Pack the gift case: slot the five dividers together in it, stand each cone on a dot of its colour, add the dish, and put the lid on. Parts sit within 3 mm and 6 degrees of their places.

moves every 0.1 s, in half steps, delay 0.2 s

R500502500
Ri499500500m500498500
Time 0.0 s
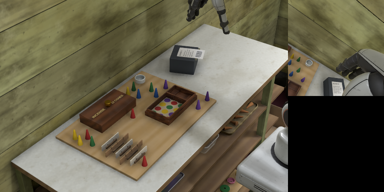C536 R555708655499600500427499568136t521485675i530648677m506649678r482650673l460647646e632655545

Ri497500500m500473498r500485502l500497502
Ri494500500m501437479r501441491l502469509
R503502499i493500499m502423446r502417458l509424494
Rm503446439r503431425l510414454
Rm502478458r502469435l506447436
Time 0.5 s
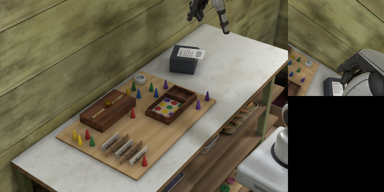C536 R556708655499600500427499568110t521484675i524647677m507583653r483588660l464608655e632655545

Rm501496484l501487452
R500502500m500499491r501500492l499502479
Ri500501500m500500493r501500497l501501492
R493506493t500506501i500496500
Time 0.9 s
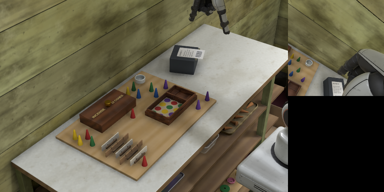C536 R556708655499600500427499568097t521484675i522643678m509562610r485557596l469555589e632655545

R479510485t500511501i500490500l501500498
R463518472502500501500t500513501i500488500
R447524460t500513500i500489499
R435530449t500512500i500488500
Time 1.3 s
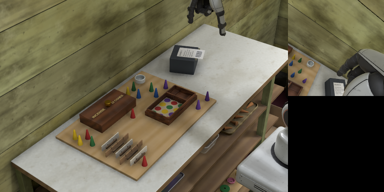C536 R551710652499600501427499568081t522495677i522633678m509562605r486557594l470555585e634655545

R428532442501498503500t500512500i500488500
R426534438502498504500t500513500i500487500
R427534436t500512500i500488500
R428534434501500503500t500511500i500488500
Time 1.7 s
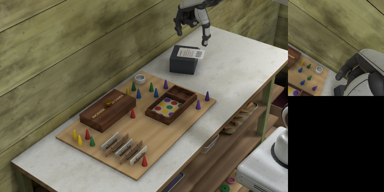C536 R535716639499600502427498568058t522511677i522617678m509562605r486557594l470555585e637655546

R431534432501500503500t500510500i500488500
R432532428t500510500i500488500
R436532425501498503500t500510500i500489500
R438534425500498504500t500510500i500489500
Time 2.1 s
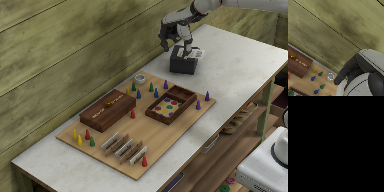C536 R519723624498600503427497568036t522524677i522602678m509562605r486557594l470555585e637655550

R440534421500500504500t500510500i500488500
R444534419501500503500t500511500i500488500
R446534415501498503500t500511500i500493500
R451534416500498504500t500511500i500494500
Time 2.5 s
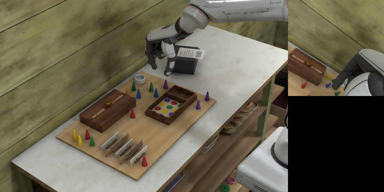C536 R506730606497600504426495568017t522537677i522588678m509562605r486557594l470555585e634654555

R455534416500500504500i500499500
R459536414501500503500t500502499i501494499m500500499r500501499l501500498
R458536411501498503500t500501500i500499500m500500501r500501500l501500500
R463536416i500499500
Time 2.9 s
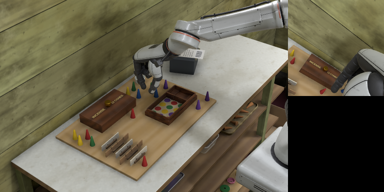C536 R494739585495600506426492567003t522547676i523581678m509562605r486557593l470555584e627654557

R469534425t500505499i500497499m500500498r500500498l500501499
R477526439498500503500t500502500i500501500m500500499r499500500l500501500
R482518456t500502500i500499500
R491510476499498502500t500504499i500497499m500500498r500500498l500500498
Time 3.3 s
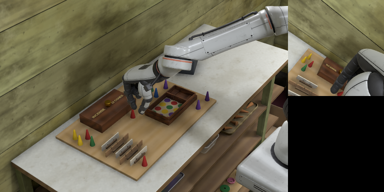C536 R487745569494600506426491567000t522550676i523580678m509562604r486557593l470556584e618654556

R498506492t500501500i500502500m500500501r500500501l500499500
hold
hold
hold
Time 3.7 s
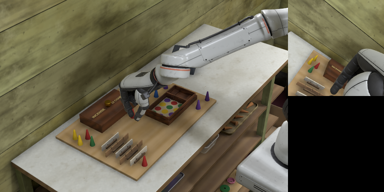C536 R486746567493600506426491566000t522551676i523581678m509562605r486557593l469555584e617654556

hold
hold
R503502502
R505502503
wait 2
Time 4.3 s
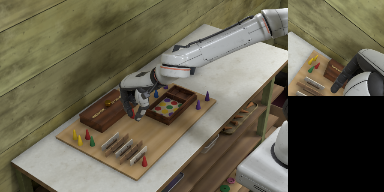C536 R486746567493600505426491566000t522551676i523582678m509562605r486557594l469555584e617654556

hold
R502506501
R502516501e500516500
R502532501e502534501
R502544501e502542501
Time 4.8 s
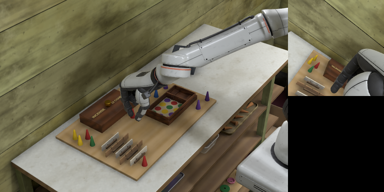C536 R487747567493600505426491566000t522551676i523582678m509562605r486557594l469555584e617655556

R502552501e498542499
R502550501e498540499
R503544499e500540500
R503538499e503540499
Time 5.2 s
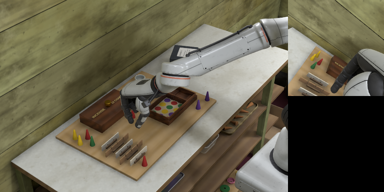C536 R487757567493600505426491566000t522551676i523582678m509562605r486557594l469555584e616665556

R502540501e503540499
R502540501e502540501
R502540501e502540501
R502540501e503540499
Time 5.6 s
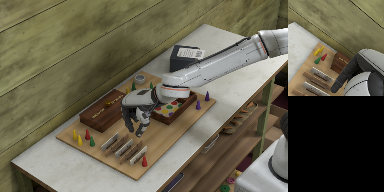C536 R487766567493600505426491566000t522551676i523582678m509562605r486557594l469555584e616673556

R502532501e504540500
R502518501e506530501
hold
hold
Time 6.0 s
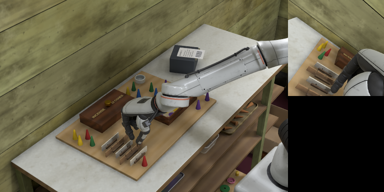C536 R487773567493600505426491566000t522551676i523582678m509562605r486557594l469555584e617682556

hold
hold
hold
R500514500
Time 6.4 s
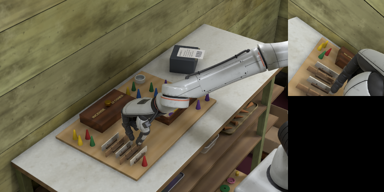C536 R486773567493600505426491566000t522551676i523582678m509562605r486557594l469555584e617682556

R497526501500502500500
R496534500
R496536500
R497532501
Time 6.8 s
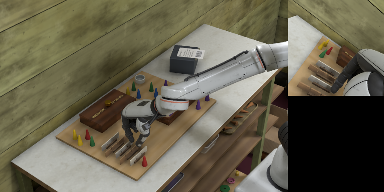C536 R486777567493600506426491567000t522551676i523582678m509562605r486557594l469555584e614682556

R502524501
R502514501
hold
hold
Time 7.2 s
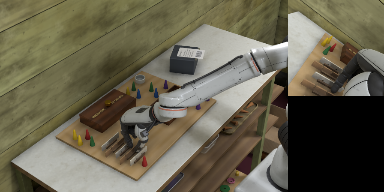C536 R485783567494600506426492567000t522551676i523582678m509562605r486557594l469555584e612682556

hold
R503502499t500504500i500497500
R503504499
R502504501t500504500i500496500
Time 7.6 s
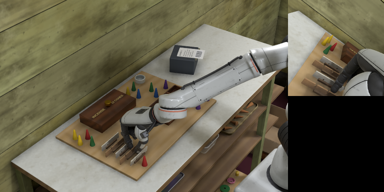C536 R485783567493600506426491567000t522551676i523582678m509562605r486557594l469555584e612682556

Rt500498500i500496500
Ri500496500
Rt500502500i500500499
Rt500507499i500498499m500500498r500500498l501501499
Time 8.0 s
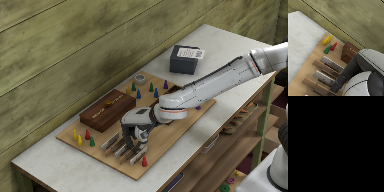C536 R485783567493600505426491567000t522552677i523578678m509562605r486557594l469555584e612682556

R502500501t501509498i501496499m500499495r500500496l501501496
R503484502i501496499r500500496
R505466508i501496498m500500495r500500496l501501496
R516454531t500505499i501495499m500500495r500500496l501501497
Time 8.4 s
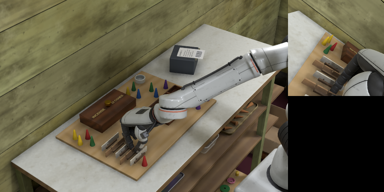C536 R485782567493600506426491567000t522556676i524576678m509561601r486557590l470556581e613682556

R528452557501500498500i500495499r500501496l501501497
R541466579501500498500m500500496r500501496l500501497
R545486591504500498500t500506498i500494498m500500496r500501496l500501497
R547498595
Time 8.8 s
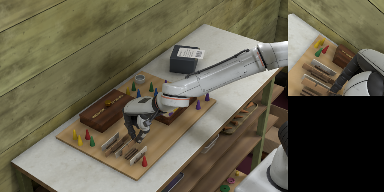C536 R489773576494600506426491567000t522555677i523576678m509561596r486558586l470557578e621681557

R549500596504500498500m500501497r499501497l500501498
R549500596
R548502598504500498500i501495498r500502498
R549502596
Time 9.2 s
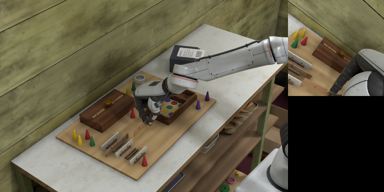C536 R500772597495600508426491566000t521555676i523575678m509562592r486559582l469559574e629681556

R547502592504500498500
R545500591
R542502585504502498500
R535502566
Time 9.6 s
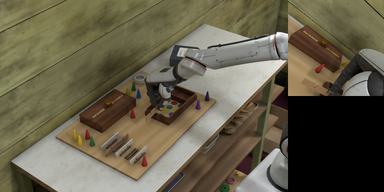C536 R510772618497600509425492566000t521556676i523576678m509563592r486560581l469559574e631681555

R523502542
R511500521504500500500
hold
hold
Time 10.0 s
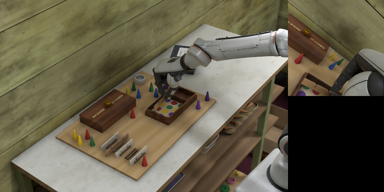C536 R516772631497599510426491566000t521556676i523576678m509563592r486560581l469559574e630681554

hold
hold
hold
R501504498
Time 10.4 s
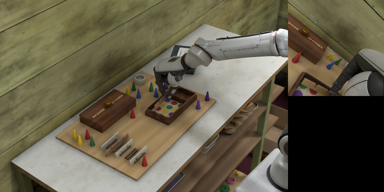C536 R516771631497599511426490566000t521556676i523576678m509563592r486560581l469559574e630681554

hold
hold
hold
R499504502498504499500
R499506502498508499500
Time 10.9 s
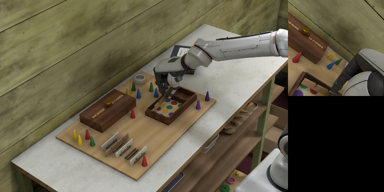C536 R516772631497599511426490566000t521556676i523576678m509563592r486560581l469559574e630681554

R499508502500506500500
R500508500503502499500
R501508498
R501508498
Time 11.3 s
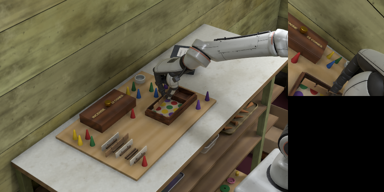C536 R516773631498599511428491569000t521556676i523576678m509563592r486560581l469559574e629681555

R501506498500498500500
hold
R504502498500498500500
R504504498500496500500
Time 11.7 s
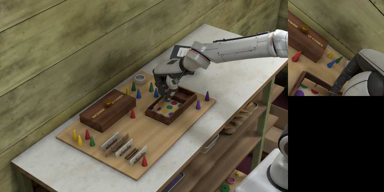C536 R516774631499599512427491568000t521556676i523576678m509563592r486560581l469559574e629681555

R504504498500496500500
R503504499499496502500t502505499
R500504500498500503500
R499506502494504506500
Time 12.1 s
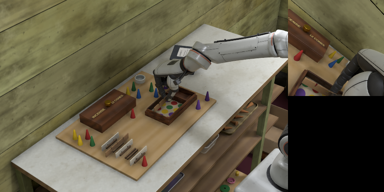C536 R516774631498599512426491566000t521556676i523576678m509563592r486560581l469559574e629681555

R501508503492504505500
R502508504492502505500
R502506504494500506500
R503506502495500504500
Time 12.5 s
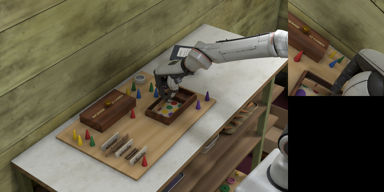C536 R516776631495600508427492568000t522555677i524576678m509563592r486560581l469559574e629681555

R501504503496498502500
R499504502
hold
R503504499
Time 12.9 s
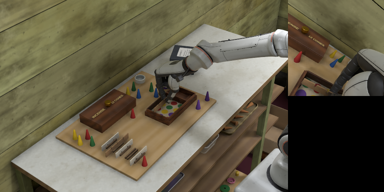C536 R516776631493600504427492568000t522555677i524575678m509563592r486560581l469559574e628681555

hold
hold
hold
R502508501
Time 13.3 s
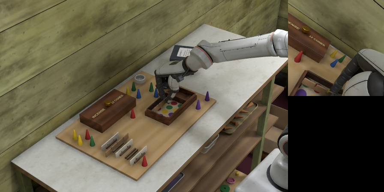C536 R516777631493600504427492568000t522555677i524575678m509563592r486560581l469559574e628681555

R502516501498500499500
R500520500497498498500
R500516500497498498500
R502508501
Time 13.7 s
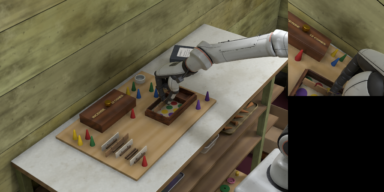C536 R516779631494600503426493567000t522555677i524575678m509563592r486560581l469559574e627681556

R500504500
hold
Rt500506498
Rt500504499i500496499
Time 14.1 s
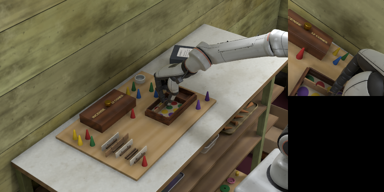C536 R516780631494600502426494567000t522555677i524575678m509563592r486560581l469559574e626681557

R503502499t500501500i500499500
R503504499t500499500i500501500
Rt500499500i500501500
Rt501498500i500502500
Rt501498500i500503500
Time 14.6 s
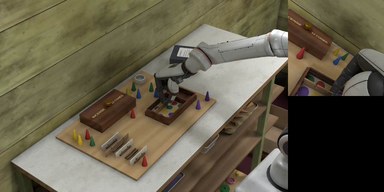C536 R516781631494600502426494567000t521554677i523577678m509563592r486560581l469559574e626681557

Rt501497500i500504500
Rt499497500i499504500m500500503r500499502l500499502
Rt499498500i499503500m500499507r500498506
R500498500t499500500m500499505l501497505
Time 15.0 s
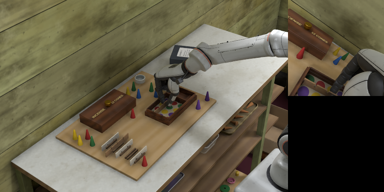C536 R516781631494600502426494567000t522551677i523579678m509563592r486560581l469559574e626681557

R500484500m500500503l500499504
R496468495m500500503r500500503
R479462473r500500503l500500502
R460468447m500500503l501500502
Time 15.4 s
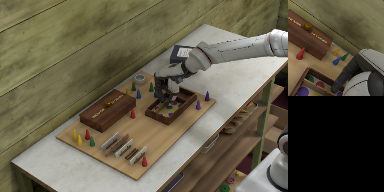C536 R516778631494600502426494567000t521550677i523582678m509562598r486558587l469557579e627681556

R444482428503500499500m500500503r500500503l501500502
R436498421m500500503r500500503l501500502
R437508419m500500503l500500502
R435510418m500500503r500499502l500500502
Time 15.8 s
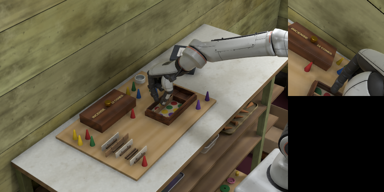C536 R506772619494600504426493567000t521551677i523582678m509562602r486558591l469557581e626681557

R437510419501500503500l500499502
R437510419
R437510419l501499501
R438510422500498500500
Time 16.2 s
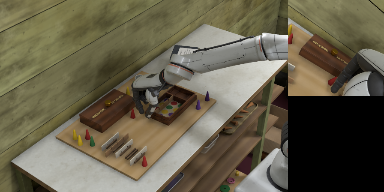C536 R491774601494600505426493567000t521551677i523582678m509562605r486557593l469556584e618682559

R439508423
R445508429501498503500
R460506447
R473504464
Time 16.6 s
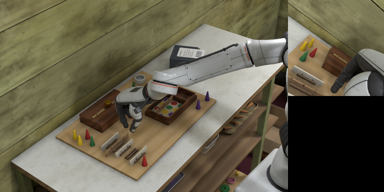C536 R477776583495600505426492567000t521551677i523582678m509562605r486557594l470555585e606683558

R489502484
hold
hold
hold
